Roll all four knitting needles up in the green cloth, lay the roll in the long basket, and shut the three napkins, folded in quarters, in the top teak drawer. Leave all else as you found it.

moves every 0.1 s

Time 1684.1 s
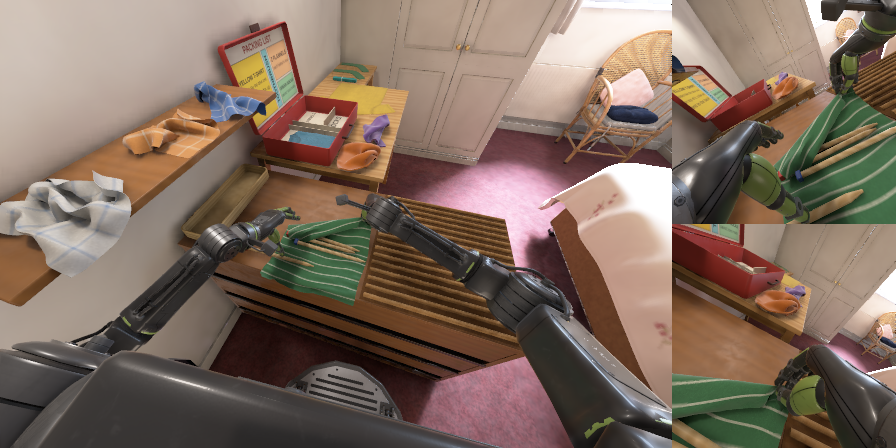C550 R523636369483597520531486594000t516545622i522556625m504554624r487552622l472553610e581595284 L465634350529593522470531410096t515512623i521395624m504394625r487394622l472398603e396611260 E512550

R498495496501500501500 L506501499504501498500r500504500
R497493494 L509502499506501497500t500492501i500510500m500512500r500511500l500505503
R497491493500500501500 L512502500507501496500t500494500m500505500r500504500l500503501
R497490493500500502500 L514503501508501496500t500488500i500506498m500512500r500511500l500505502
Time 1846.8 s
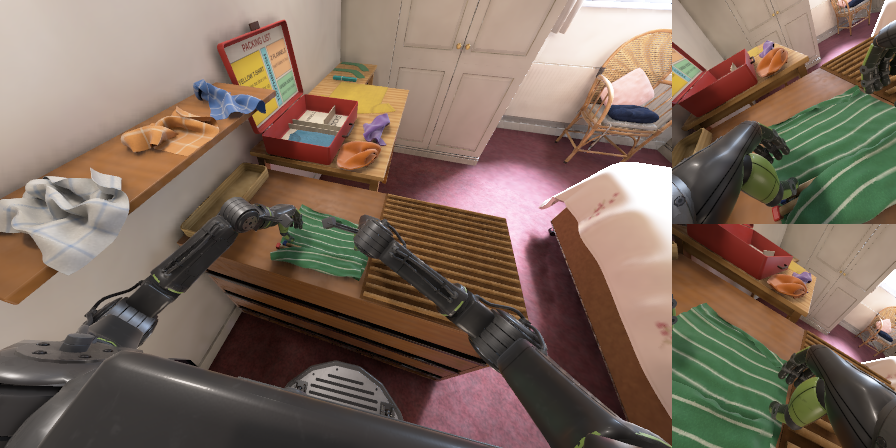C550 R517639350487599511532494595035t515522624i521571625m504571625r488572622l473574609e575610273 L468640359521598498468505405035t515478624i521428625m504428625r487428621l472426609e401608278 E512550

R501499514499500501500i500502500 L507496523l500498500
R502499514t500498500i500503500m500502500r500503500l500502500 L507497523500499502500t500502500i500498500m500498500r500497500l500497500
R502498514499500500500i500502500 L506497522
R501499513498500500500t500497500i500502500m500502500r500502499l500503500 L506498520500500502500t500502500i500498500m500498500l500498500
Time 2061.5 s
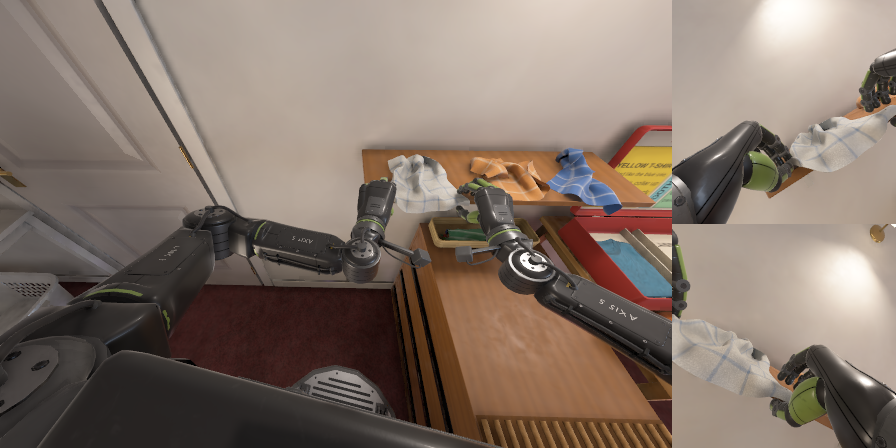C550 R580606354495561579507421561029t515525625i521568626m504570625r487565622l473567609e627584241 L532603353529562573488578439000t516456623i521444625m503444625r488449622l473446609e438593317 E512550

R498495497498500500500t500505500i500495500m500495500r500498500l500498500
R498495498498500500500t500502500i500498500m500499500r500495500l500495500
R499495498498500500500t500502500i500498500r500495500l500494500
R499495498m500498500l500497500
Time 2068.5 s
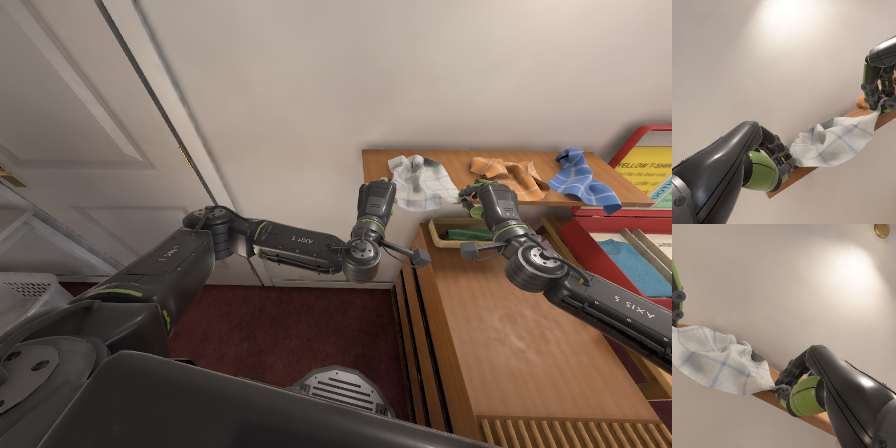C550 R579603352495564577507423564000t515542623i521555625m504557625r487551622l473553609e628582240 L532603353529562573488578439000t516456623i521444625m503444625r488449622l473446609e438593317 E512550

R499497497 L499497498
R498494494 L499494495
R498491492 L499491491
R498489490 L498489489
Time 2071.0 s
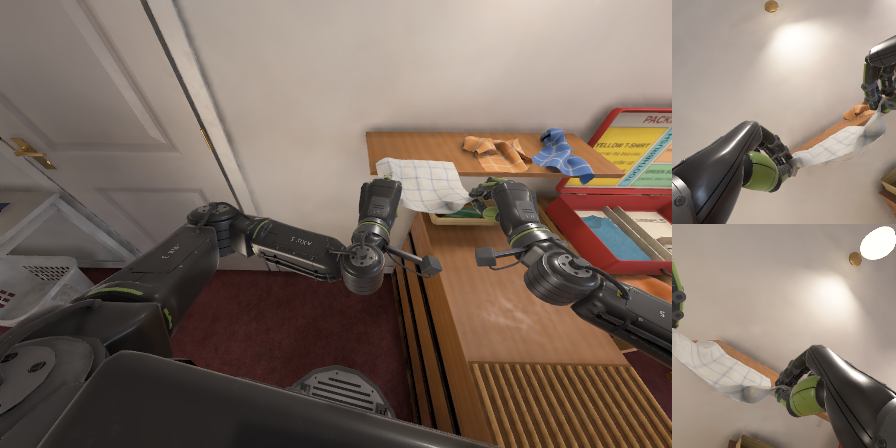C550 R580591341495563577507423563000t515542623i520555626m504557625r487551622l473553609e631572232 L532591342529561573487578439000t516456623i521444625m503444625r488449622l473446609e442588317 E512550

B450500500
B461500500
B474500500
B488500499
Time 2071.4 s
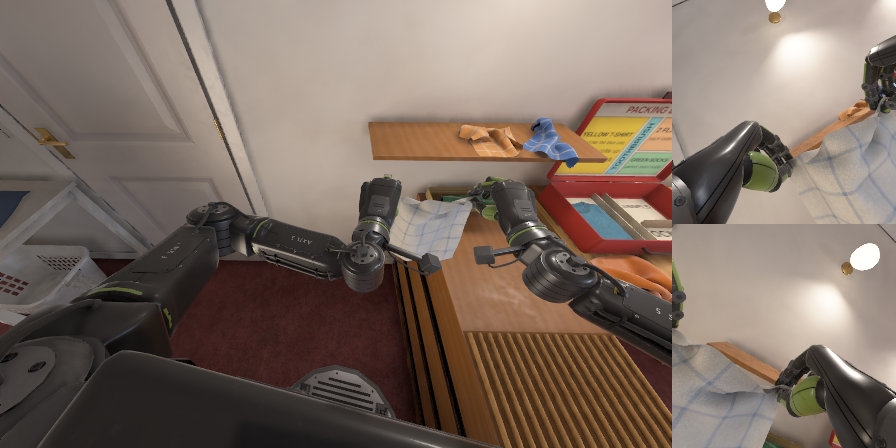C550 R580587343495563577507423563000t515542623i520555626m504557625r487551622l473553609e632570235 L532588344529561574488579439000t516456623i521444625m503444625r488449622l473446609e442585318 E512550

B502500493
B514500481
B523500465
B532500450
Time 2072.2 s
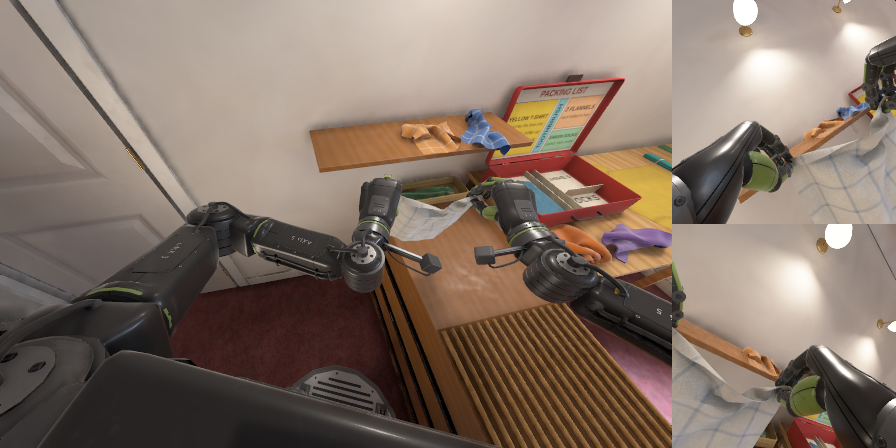C550 R583590343497564577509423564000t515542623i520555626m504557625r487551622l473553609e632571232 L535590345531562572486578439000t516456623i521444625m503444625r488449622l473446609e444587321 E512550

B539499438
B533499448
B525500461
Lm501505498l500501500 B515500476
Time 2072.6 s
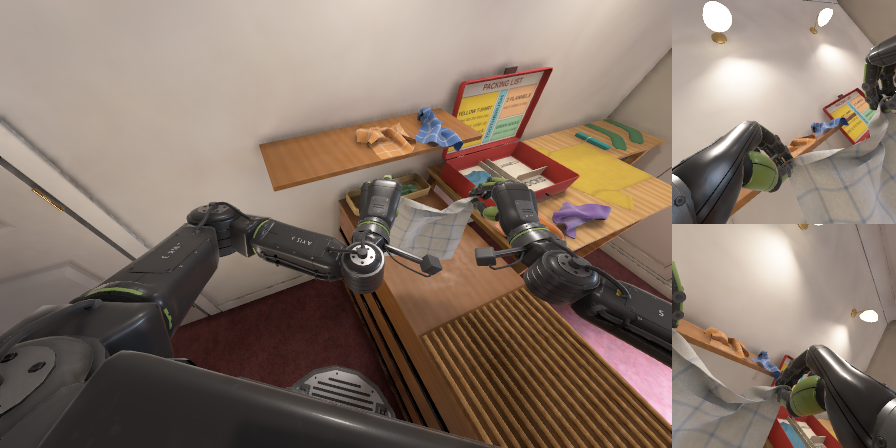C550 R582588344496564577508423564000t515542623i520555626m504557625r487551622l473553609e631568232 L534588346530562573486578439000t516456623i521444625m503444625r488449622l473446609e443584320 E512550

hold
hold
hold
hold
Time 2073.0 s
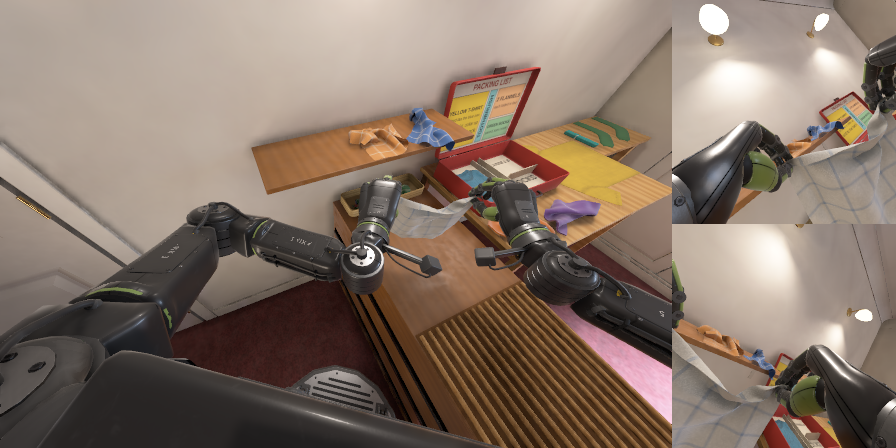C550 R580587344495563577507423564000t515542623i520555626m504557625r487551622l473553609e631569234 L532587345529562573487578439000t516456623i521444625m504444625r488449622l473447609e442584319 E512550

hold
hold
hold
hold
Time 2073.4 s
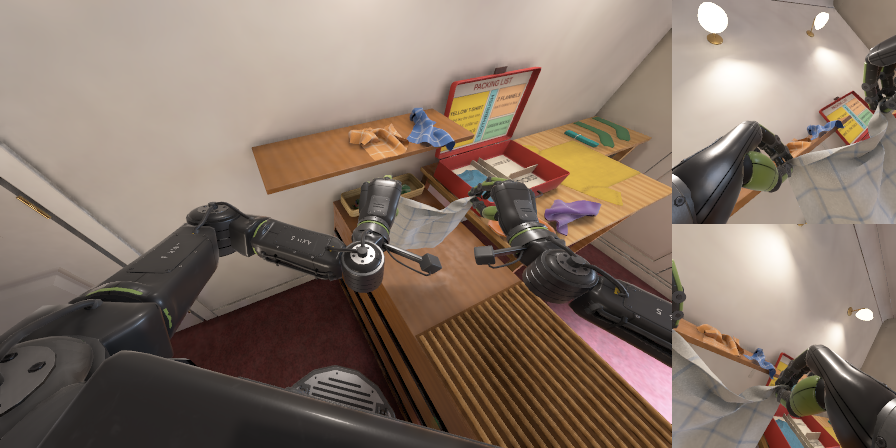C550 R580588345495564577508423564000t515542623i520555626m504557625r487551622l473553609e631569234 L532588346529562573487578439000t516456623i521444625m504444625r488449622l473447609e442584319 E512550

hold
E499500
R499499500 E484503
E455509
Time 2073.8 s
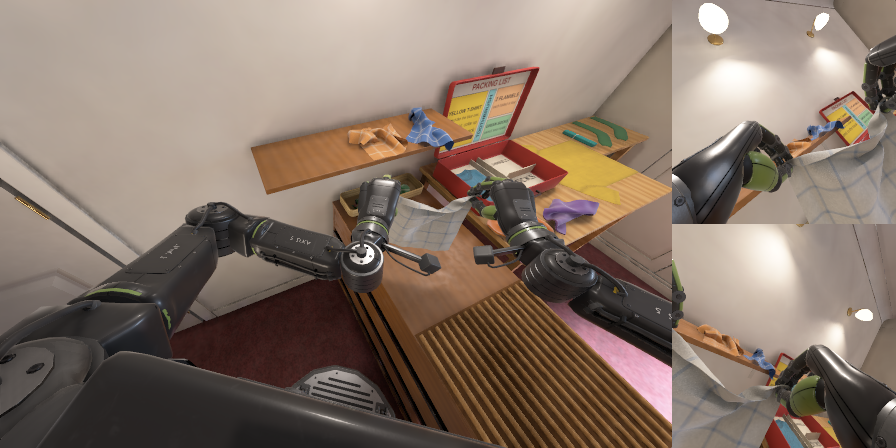C550 R580587345495564577507423564000t515542623i520555626m504557625r487551622l473553609e631569235 L532588346529562573488578439000t516456623i521444625m504444625r488449622l473447609e441584319 E511550

L499499500 E425514
E408517
E413516
E439511
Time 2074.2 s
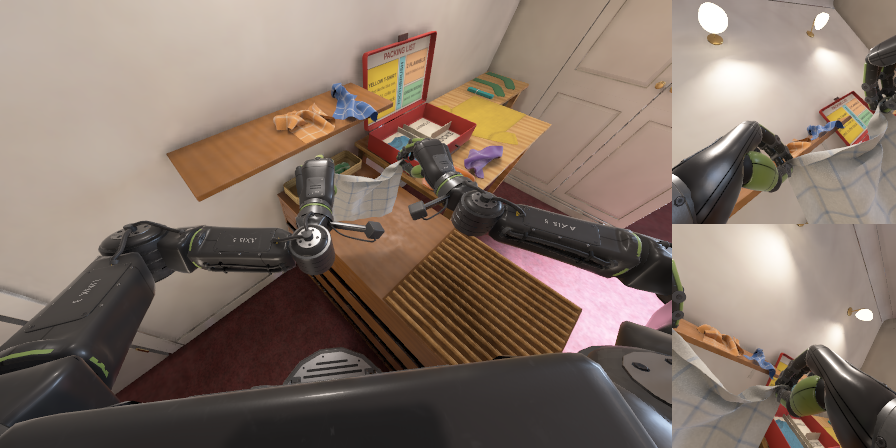C553 R541585361472564572488423563000t515542623i520555626m504557625r487551622l473553609e623567271 L495586347506562578507578438000t516456623i521444625m504444625r488449622l473447609e417582294 E491554

hold
hold
hold
hold
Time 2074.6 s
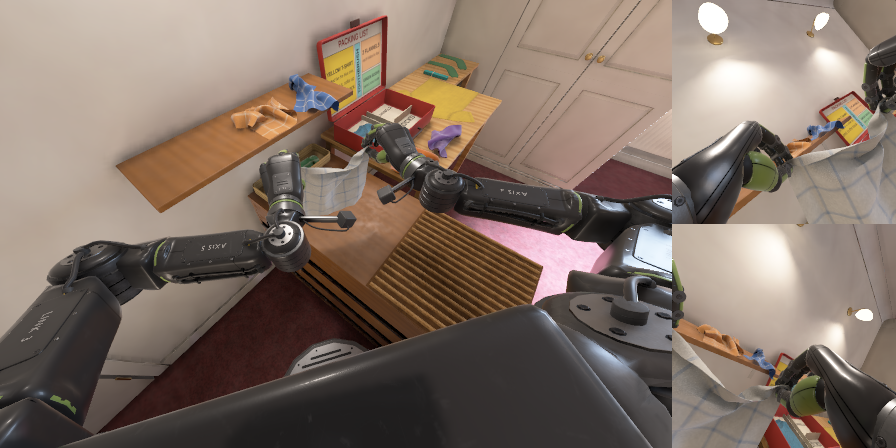C555 R521587368460564566478423560000t515542623i520555626m504557625r487551622l473553609e617569293 L478587346493562578517578440000t516456623i521444625m504444625r488449622l473447609e409584282 E485555

hold
hold
hold
hold
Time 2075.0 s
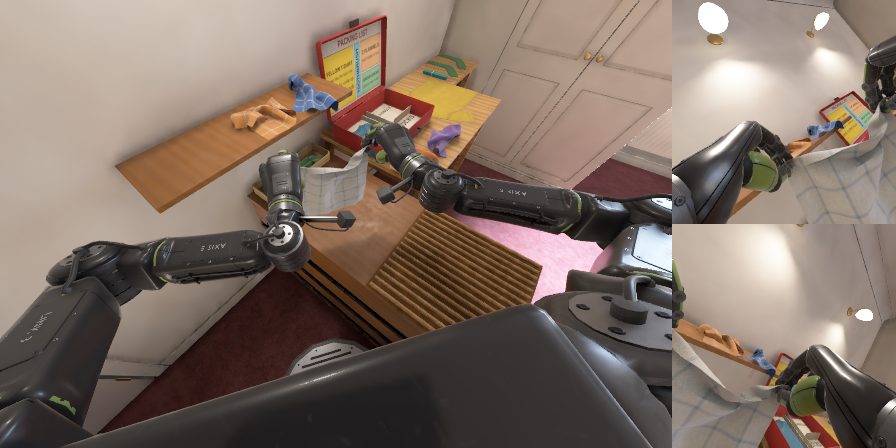C555 R521587368460564566477423560000t515542623i520555626m504557625r487551622l473553609e617569293 L478587346493562578517578440000t516456623i521444625m504444625r488449622l473447609e409584281 E485555

hold
hold
hold
R499502498 L499502498
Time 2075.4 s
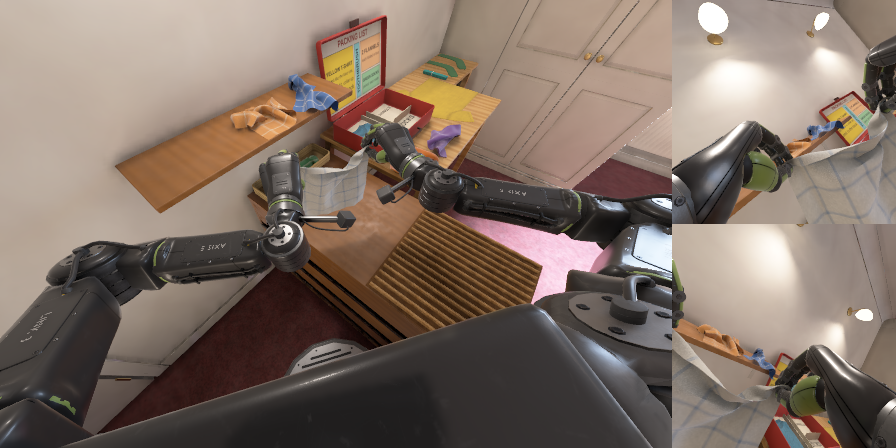C555 R521587368460564566477423560000t515542623i520555626m504557625r487551622l473553609e617569293 L478587346493562578517578440000t516456623i521444625m504444625r488449622l473447609e409584281 E485555

R499508498e500509500 L499508498e500509500
R499515499e500517501 L499515499e500517501
R500521499e500523500 L499521499e501523501
R500524499e500525500 L500525499e501525499
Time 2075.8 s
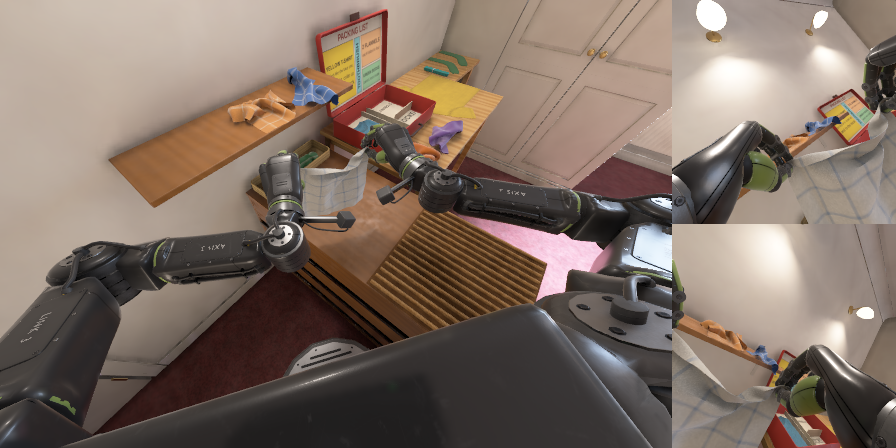C555 R522586368461564567478423560000t515542623i520555626m504557625r487551622l473553609e617568293 L479586348493562578516578440000t516456623i521444625m504444625r488449622l473447609e409584283 E485555

R499525499e499524500 L500526499e501524498
R499521499e499521500 L499521499e500521499
R499518499e500519500 L498517499e500519500
R499517498e500519500 L499517499e500519501
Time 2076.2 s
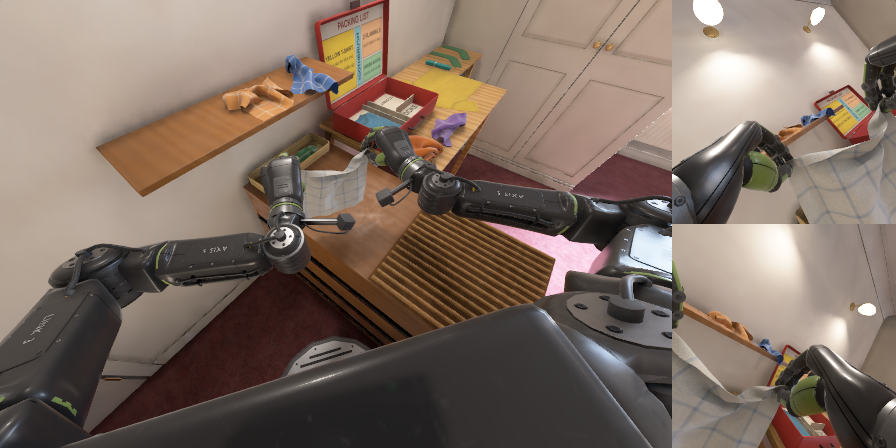C555 R521590367461564566478423560000t515542623i520555626m504557625r487551622l473553609e617570291 L478590346493562578516578440000t516456623i521444625m504444625r488449622l473447609e410585280 E485555

R499518498e500520500 L499519499e500520501
R500520499e500521500 L500520499e500521501
R500520499e500522500 L499520499e500521500
R499518499e500521500 L499518499e500520501
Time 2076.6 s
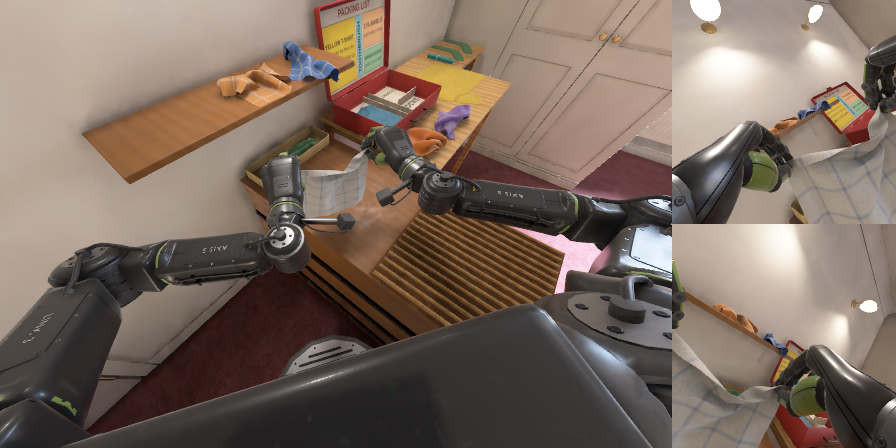C555 R521588370461564566478423560000t515542623i520555626m504557625r487551622l473553609e616570295 L478588349493562578516578440000t516456623i521444625m504444625r488449622l473447609e409585284 E485555

R499513499e500518501 L499513498e500518502
R499506499e500510501 L499506498
hold
hold
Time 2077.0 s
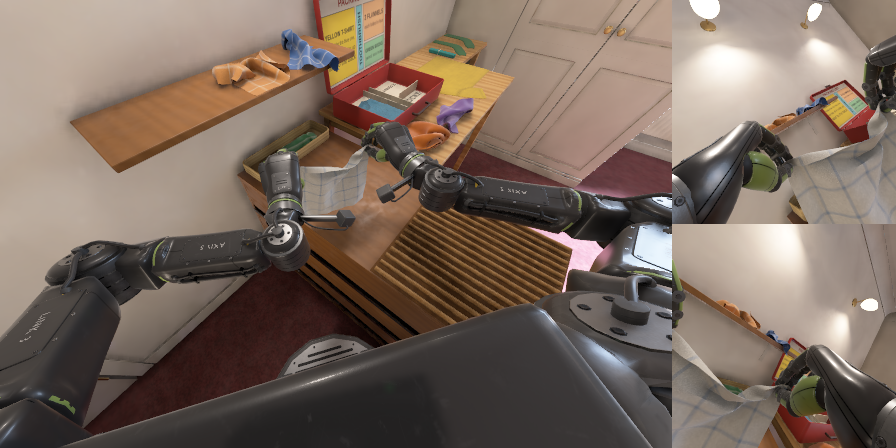C555 R516585370461563567478423560000t515542623i520555626m504557625r487551622l473553609e612567295 L473585349493562578516578440000t516456623i521444625m504444625r488449622l473447609e404582284 E485555

L500500499
hold
hold
R500500502499498499500 L502501498499499500500
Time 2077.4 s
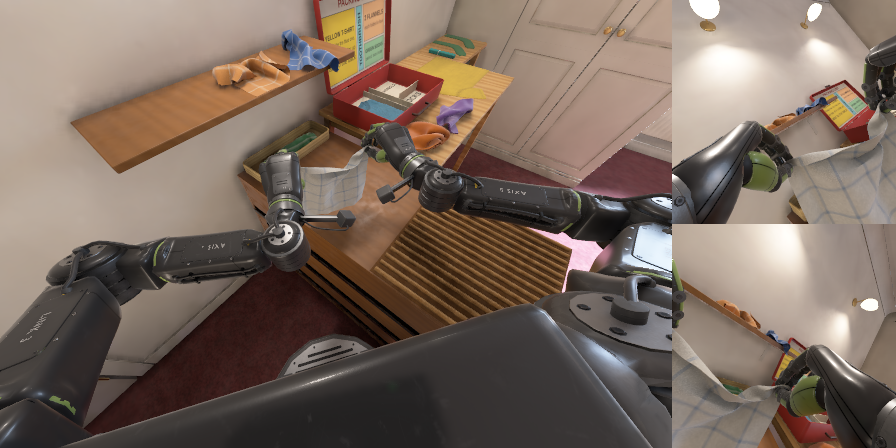C555 R516586370461564567478423560000t515542623i520555626m504557625r487551622l473553609e612567295 L474586349493562578516578440000t516456623i521444625m504444625r488449622l473447609e405582284 E485555

R501501505498496499500 L506501496498498500500
R503501508498495499500 L509501496497498500500
R504501510498494499500 L510502496496497499500
R504502511497493498500 L510502495496496499500
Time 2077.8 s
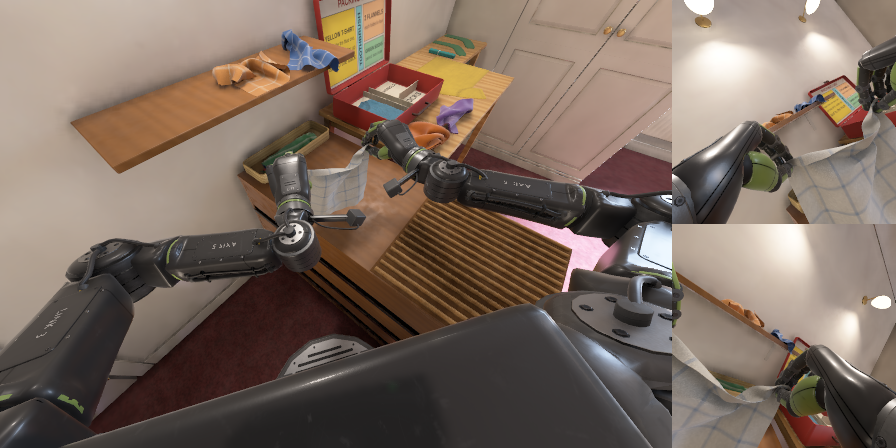C555 R517587373457566561472426561000t515542623i520555626m504557625r487551622l473553609e613565294 L477587347491565575519575437000t516456623i521444625m504444625r488449622l473447609e410584286 E485555

R504502511497492498500 L511502495496496500500
R503502512497492498500 L512502495496497500500
R502503512497493498500 L511503495496497500500
R501502511497494499500 L509503495495497499500
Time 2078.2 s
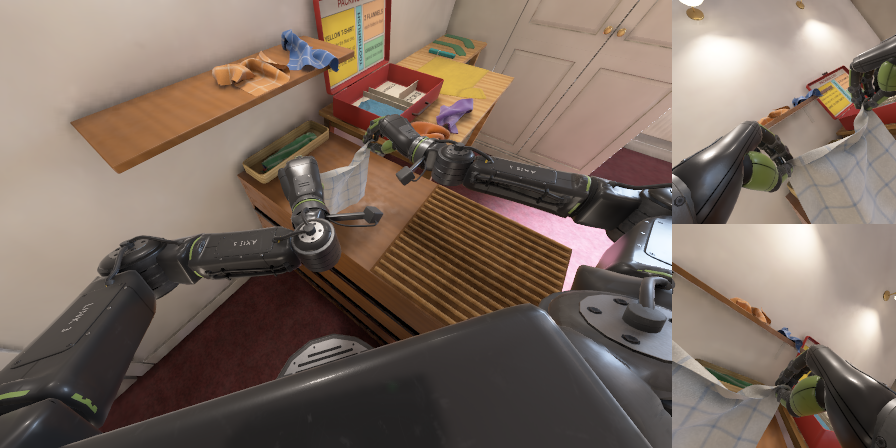C555 R519589378453570554464429561000t515542623i520555626m504557625r487551622l473553609e612563295 L481588346487569571522572434000t516456623i521444625m504444625r488449622l473447609e418586289 E485555

R500502510497495499500 L508503495496498499500e514500504
R498503509497496499500 L506504496497498500500
R496504507498498498500 L503504498497499500500
R493506506499499498500 L500506500497500499500
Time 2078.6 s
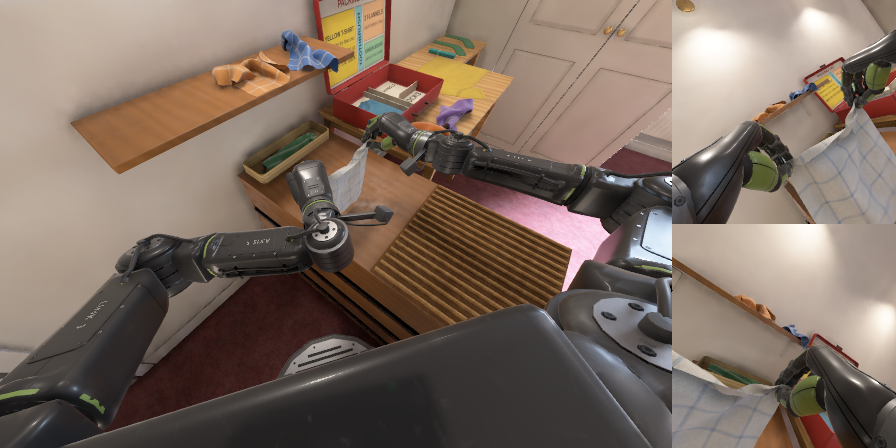C555 R518591383451574547458433561000t515542623i520555626m504557625r487551622l473553609e610561298 L485591344486574566525567430000t516456623i521444625m504444625r488449622l473447609e422586290 E485555

R491506506499500499500 L496507502498500499500
R489509508498500499500 L492509505
R488510509 L489511507499500499500
R486512510499500499500 L486513510498500499500
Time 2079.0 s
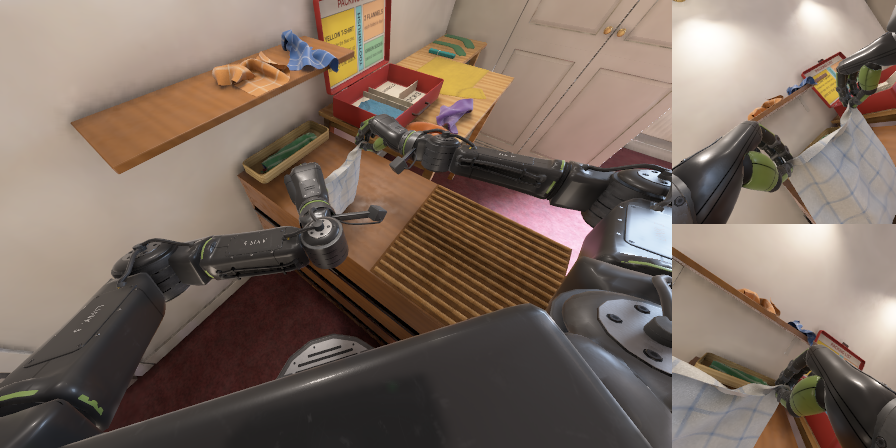C555 R514595386452575545457435562000t515542623i520555626m504557625r487551622l473553609e606562303 L483595346486575564525565429000t516456623i521444625m504444625r488449622l473447609e419588288 E485555

R486513511 L484513511
R485513512499500499500 L483513512499500499500e486499495
R484513512 L482513514499500499500
R483512512499501499500 L481513515
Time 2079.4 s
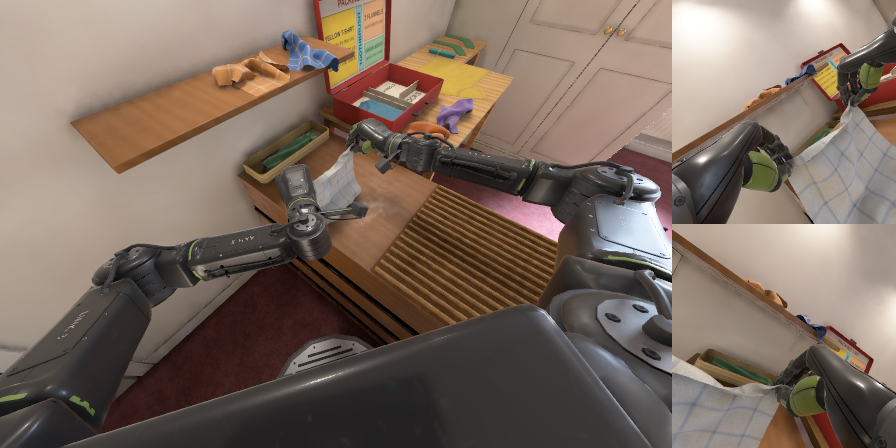C555 R507602392452577543456437563000t515542623i520555626m504557625r487551622l473553609e599566309 L475602352487577562526563427000t516456623i521444625m504444625r488449622l473447609e413588285 E485555

R483512512499501499500 L480512514499500500500
R483509513499500499500 L481510513499500499500
R484508512 L483508513499500499500
R484506512500500499500 L483507513499500499500
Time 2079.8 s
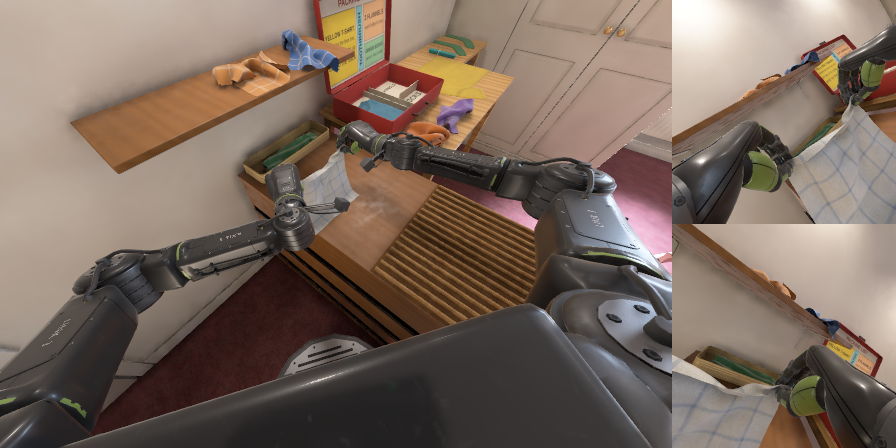C555 R500607398453578542455438565000t515542623i520555626m504557625r487551622l473553609e591568315 L468607359488578561527562426000t516456623i521444625m504444625r488449622l473447609e408589282 E485555

R483506513499500499500 L482506513499500499500e490494498
R481504515499501499500 L481505514499500500500
R480504516499501499500 L480504516499500500500
R480503516499500499500 L479504516499500499500
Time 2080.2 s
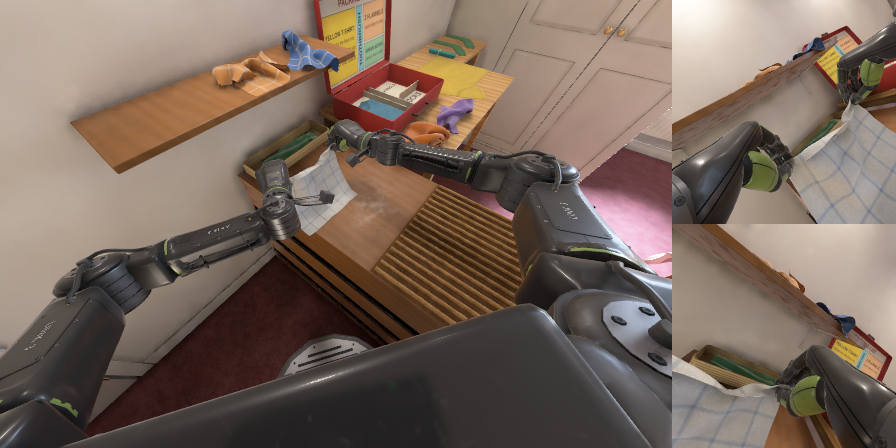C555 R493610404455579541455440566000t515542623i520555626m504557625r487551622l473553609e581569320 L460610366488580559527560425000t516456623i521444625m504444625r488449622l473447609e404587281 E485555

R479504516 L478504516499500499500
R480503515500500499500 L480503515499500499500
R481503514 L481503514
R483501514499501499500 L483503513499500500500e494493500
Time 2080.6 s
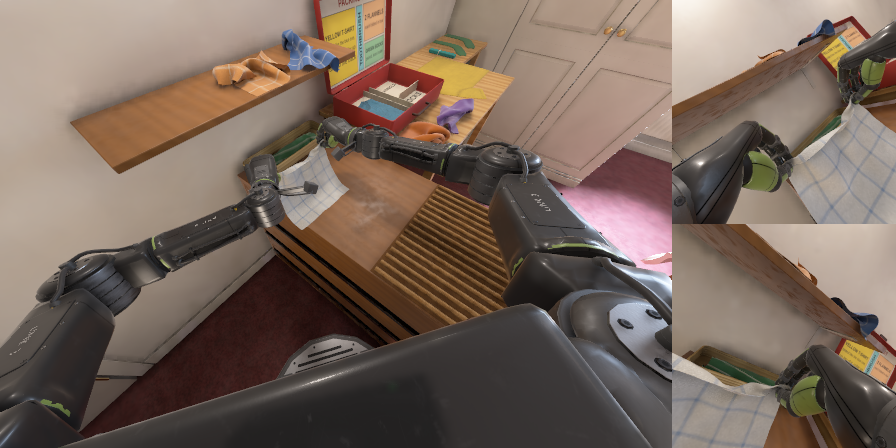C555 R484612411455580540454441566000t515542623i520555626m504557625r487551622l473553609e569568325 L451612373489581558528558424000t516456623i521444625m504444625r488449622l473447609e401585280 E485555

R484501512 L484502512
R488500509 L487501509
R491501506500500499500 L491501506
R495500503 L495499503
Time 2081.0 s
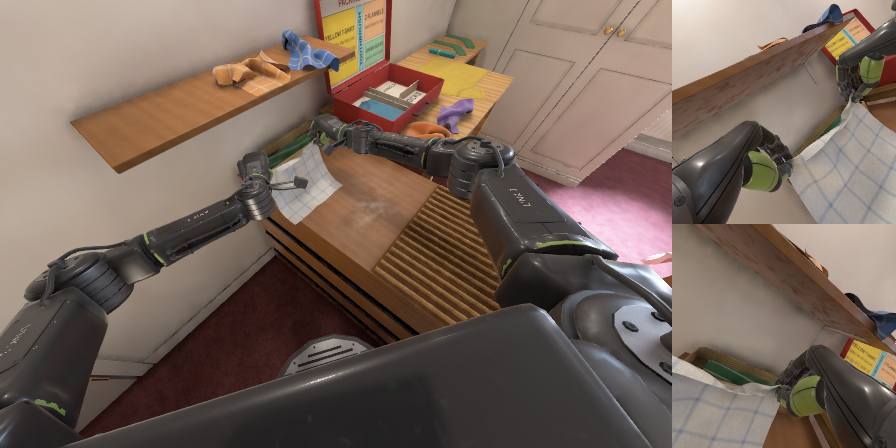C555 R479614416456581539453443567000t515542623i520555626m504557625r487551622l473553609e560566327 L446614377489581557528558423000t516456623i521444625m504444625r488449622l473447609e400583280 E485555

hold
hold
hold
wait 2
L501500499
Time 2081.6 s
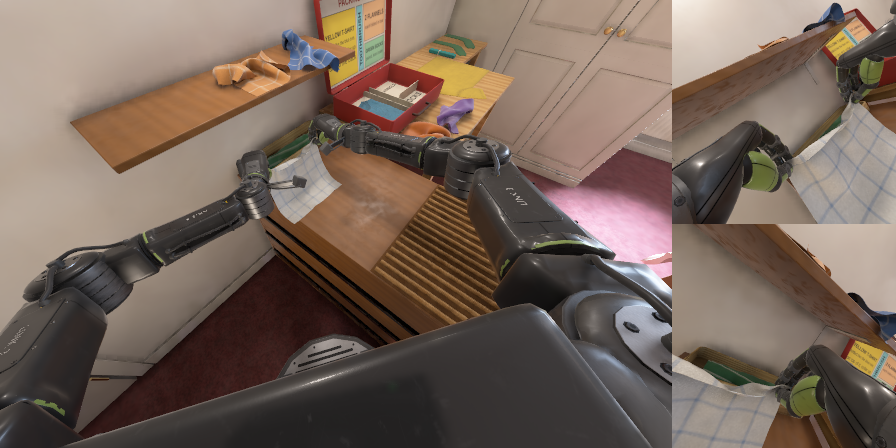C555 R478614416457581539453443567000t515542623i520555626m504557625r487551622l473553609e559566327 L445613378489581557528558423000t516456623i521444625m504444625r488449622l473447609e400583280 E485555

hold
L500499499499500500500
R500498499
hold
